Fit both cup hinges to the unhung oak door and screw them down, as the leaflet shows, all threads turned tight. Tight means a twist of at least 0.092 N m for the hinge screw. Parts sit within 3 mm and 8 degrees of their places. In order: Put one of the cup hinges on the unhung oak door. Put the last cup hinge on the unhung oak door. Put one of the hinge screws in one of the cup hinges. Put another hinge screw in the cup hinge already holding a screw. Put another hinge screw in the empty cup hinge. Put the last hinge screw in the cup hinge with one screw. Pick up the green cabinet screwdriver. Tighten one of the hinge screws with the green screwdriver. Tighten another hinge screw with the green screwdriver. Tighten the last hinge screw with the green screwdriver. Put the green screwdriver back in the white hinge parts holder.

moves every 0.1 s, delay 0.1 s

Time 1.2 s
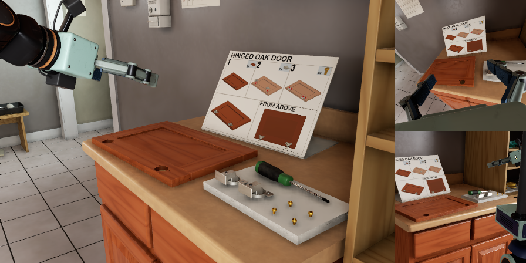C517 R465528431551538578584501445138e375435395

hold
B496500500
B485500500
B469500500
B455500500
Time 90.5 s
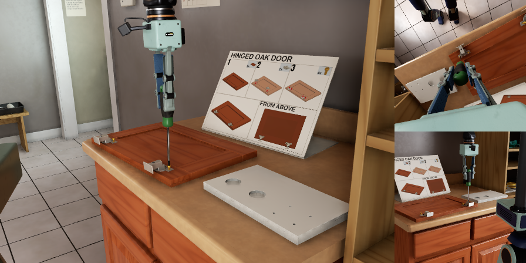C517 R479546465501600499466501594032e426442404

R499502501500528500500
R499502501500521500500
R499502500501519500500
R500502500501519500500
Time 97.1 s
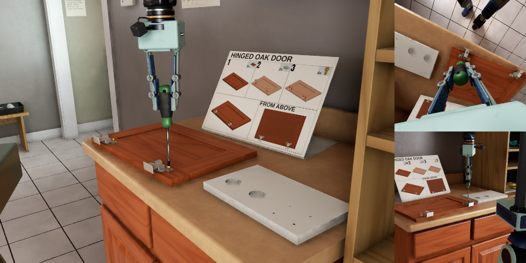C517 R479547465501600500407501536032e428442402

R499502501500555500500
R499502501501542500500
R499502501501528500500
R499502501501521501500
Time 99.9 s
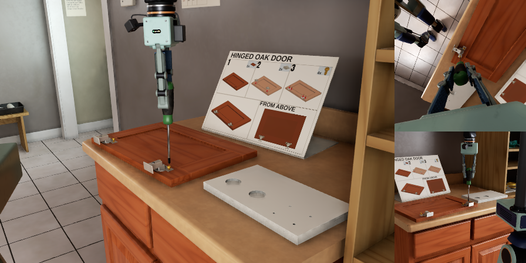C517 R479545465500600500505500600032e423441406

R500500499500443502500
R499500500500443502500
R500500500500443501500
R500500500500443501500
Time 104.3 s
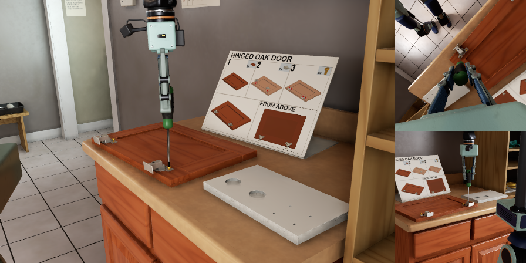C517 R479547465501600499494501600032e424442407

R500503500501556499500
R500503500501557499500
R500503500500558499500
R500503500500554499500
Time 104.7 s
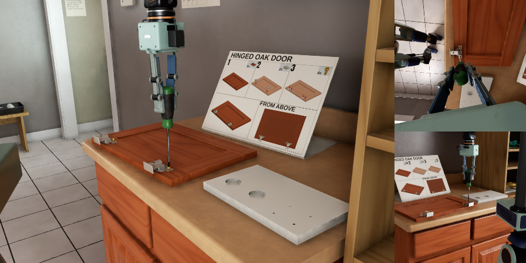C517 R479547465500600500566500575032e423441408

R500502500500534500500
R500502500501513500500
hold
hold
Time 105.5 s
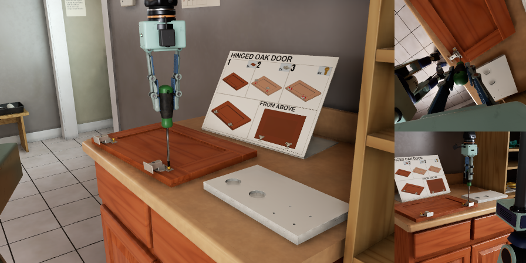C517 R479546465500600500594500534032e421441409

R500500500500446501500
R500500500500444501500
R500500500500443501500
R500500500500443501500
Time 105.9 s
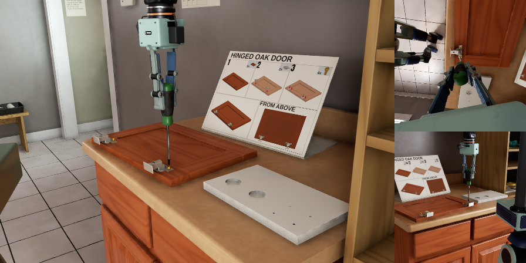C517 R479545465500600500545500589032e422441408

R500500500500442502500
R500500500500442502500e507502492
R500500500500443501500
R500500499500444501500
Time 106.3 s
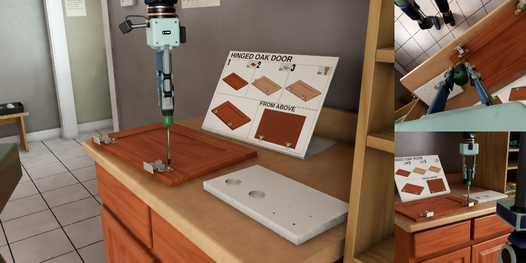C517 R479545466500600500462500592032e425442405

R499499500500443501500
R500500500500443501500
R500500500500443502500
R500500500500443502500
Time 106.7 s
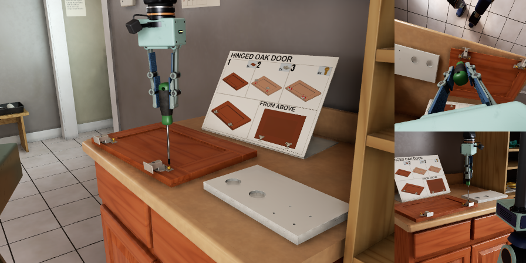C517 R479545465500600500405500532032e426442403

R501500500501443501500e509502490
R500500500501444501500
R500499499500444501500
R500500500500443501500
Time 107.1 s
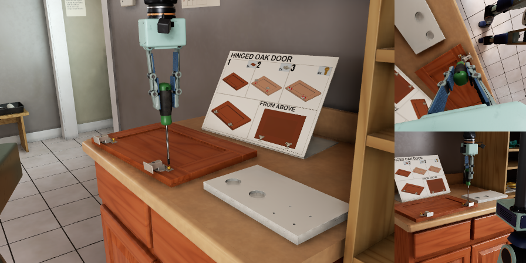C517 R479545465500600500413500450032e430443399

R500500500500443501500
R500500500500443501500
R500500500500442501500e515507486
R500500500501447501500
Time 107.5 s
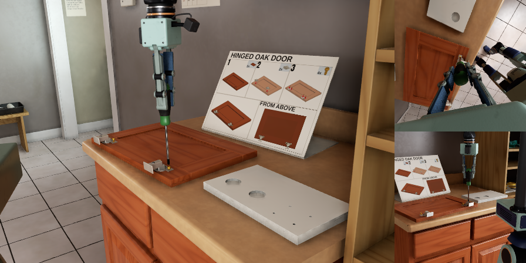C517 R479545465500600500481500402032e435445396

R500500500501468501500
R499500500500488501500
hold
hold
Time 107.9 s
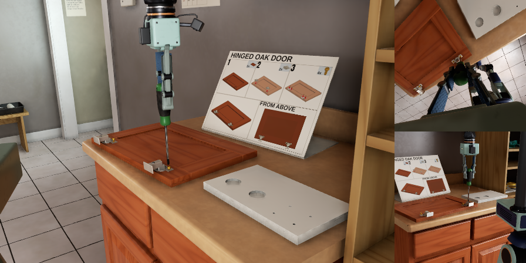C517 R479545465499600500532500405032e439447392

hold
R501502500
R502503500
R501506500
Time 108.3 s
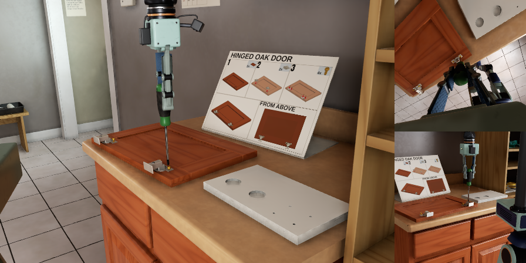C517 R479546465499600500532500405032e439447392

R500507500500504499500
R499505499500524499500
R499503500500545499500
R499503500500555499500
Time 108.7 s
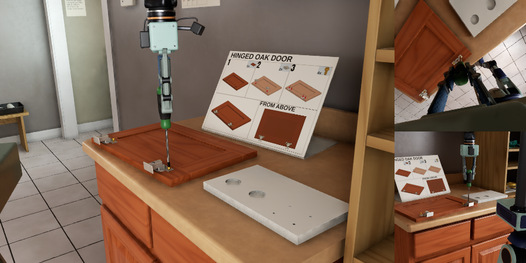C517 R479547465500600500508500400032e439447393

R499503501500557499500
R499503501500558499500
R500503501500557499500
R500503500500558499500
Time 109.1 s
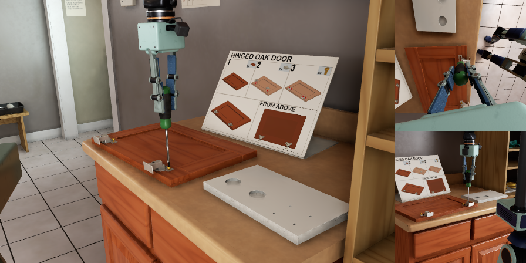C517 R479547465500600500432500427032e433444398

R500503500500559499500
R499503500500558499500
R499503501500559499500
R499503501500558499500
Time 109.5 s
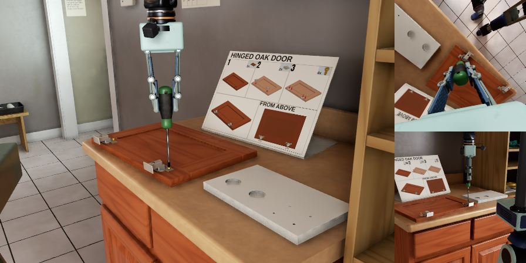C517 R479547465500600500400500504032e429443402

R500503501500558500500
R500503500501557500500
R499503500501558499500
R499503501501558499500
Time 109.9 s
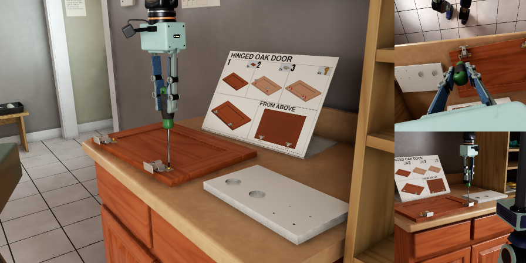C517 R479548465500600500438500578032e426442406

R500503502500558499500
R500503501501557500500
R500503500501557499500
R500503500501558499500
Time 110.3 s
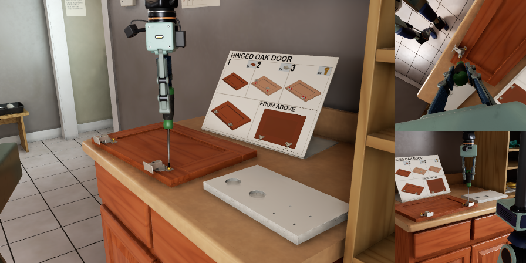C517 R479548465500600499518501598032e424442408

R500503501501559499500
R500503501500558499500e498500502
R500503500500554498500
R500503500500535499500
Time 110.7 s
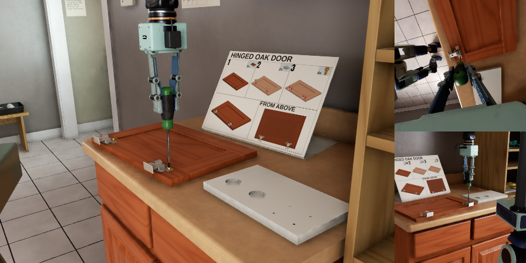C517 R479548466500600499586501551032e422442410

hold
hold
R500503500501501500500
hold
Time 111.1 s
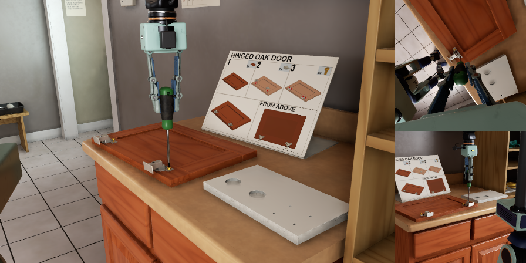C517 R479548466500600499595500533032e422442411

hold
R501498500
R500493500500496500500
R500493500500476500500
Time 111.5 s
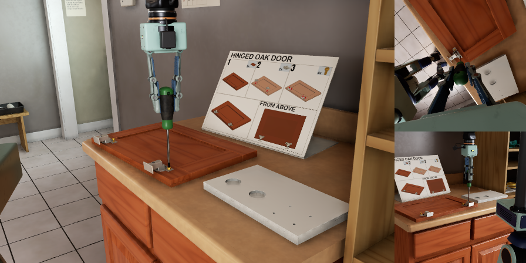C517 R480547465500600500595501533032e422441410

R500496500500455500500
R500499500500445501500
R500500500500444502500
R500500499500444502500
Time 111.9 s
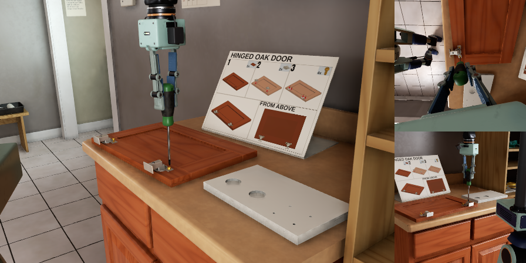C517 R479546465500600500554500584032e422441409

R500500500501443501500
R500500500501443501500
R500500500500443501500
R500500500500443501500
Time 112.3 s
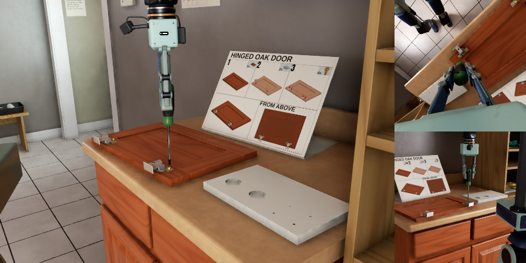C517 R479546465500600500472500596032e423441407

R500500500500444501500
R499500499500443501500e508502492
R500500500500443501500
R500500500500443501500
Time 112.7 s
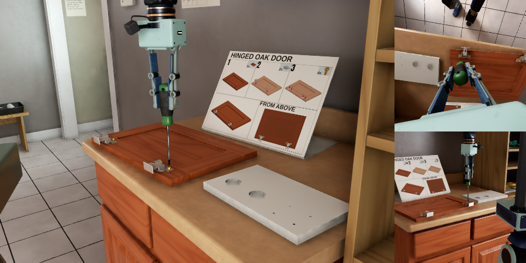C517 R479546465500600500409500542032e426442404

R499500500500443501500
R499500500500442501500
R500500500500444501500
R500500500500443501500
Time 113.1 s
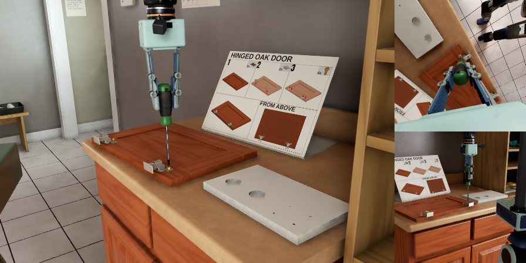C517 R479546465500600500409500459032e428443401

R500499500500443501500
R500500499500443501500
R500500500500444501500e513506488
R500500500500443501500
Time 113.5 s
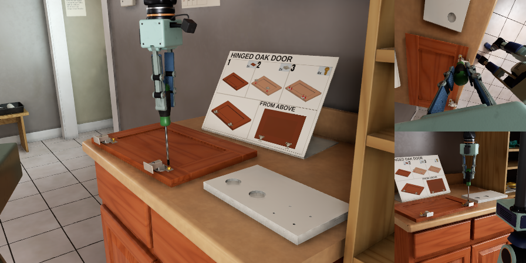C517 R479546465500600500471500404032e432444398

R500500500500447501500
R500500500500467501500
R500500500500488501500
hold
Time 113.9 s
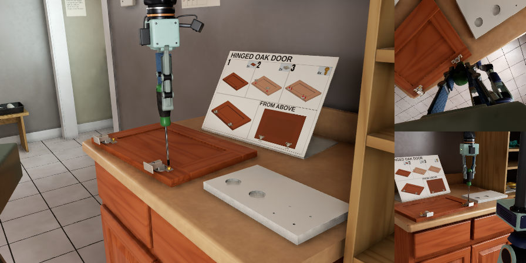C517 R479546465500600500531500405032e437446393

hold
R500505500
R500509500500504499500
R499507500500524499500
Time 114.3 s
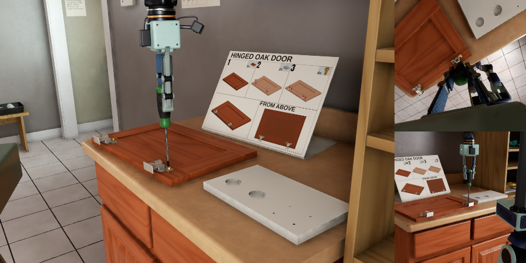C517 R479547465500600500531500405032e438447393

R499503500500545499500
R499503500500556500500
R499503500500558500500
R499503500500557499500
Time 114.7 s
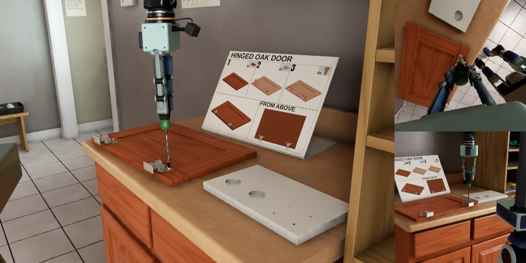C517 R479548465500600500467500406032e434445397

R499503500500557499500
R499503501500558499500
R499503501500558500500
R499503501500559500500
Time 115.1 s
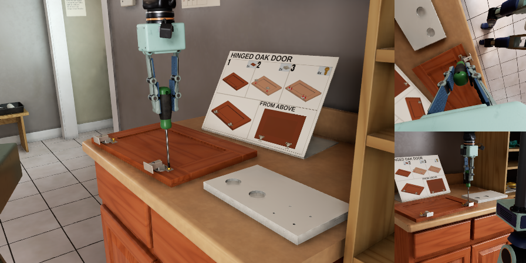C517 R479548465501600500407501462032e429443401

R499503500500558500500
R499503500500558500500
R499503500500558500500
R499503500500559501500
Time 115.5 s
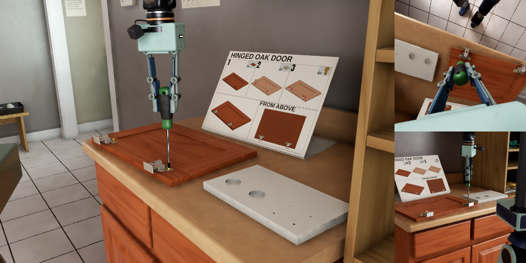C517 R479548466501600500411501545032e426442405

R499503500501559501500
R499503501501557500500
R499503501501555500500
R499503501501543500500
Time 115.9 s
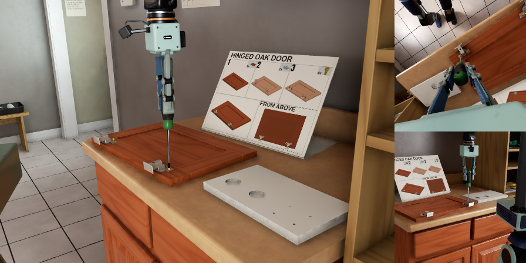C517 R479548465501600499476501597032e424442407

R499503501501528500500
R500503501501520500500
R500503501501520500500
R500503501501520500500
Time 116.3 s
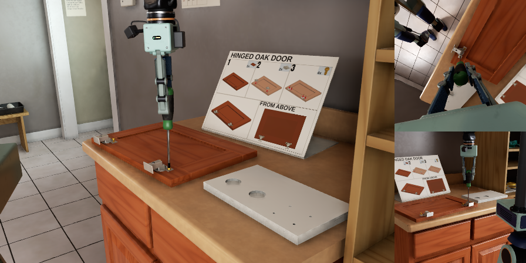C517 R479548465500600499517501598032e423442409

R499503501501522500500
R500503501501535500500
R500503500501549499500
R500503500500557499500
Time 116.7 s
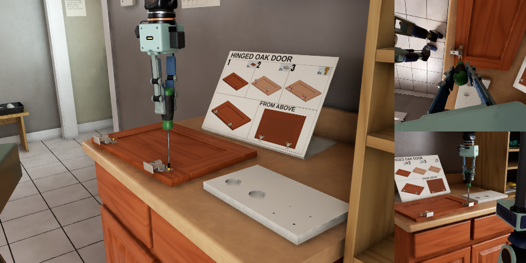C517 R479548466500600500559500581032e422442410

R500503500500554499500
R500503500500534500500
hold
hold
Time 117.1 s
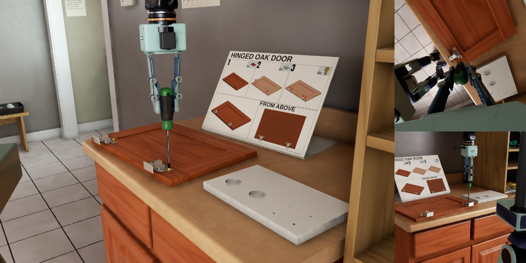C517 R479548465500600500594500533032e421442411

hold
R499497500
R499493500500497500500
R499493500500477501500
R500497500500455501500
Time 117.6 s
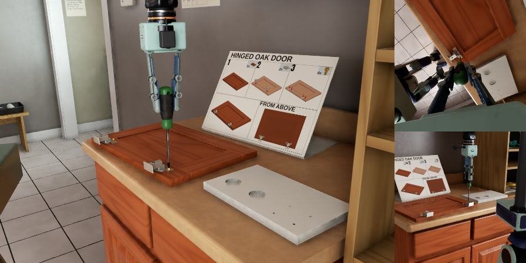C517 R479547466500600500594500534032e420441411

R501500500501445501500
R500500500501443501500e506500492
R500499499500444501500
R500500499500443501500
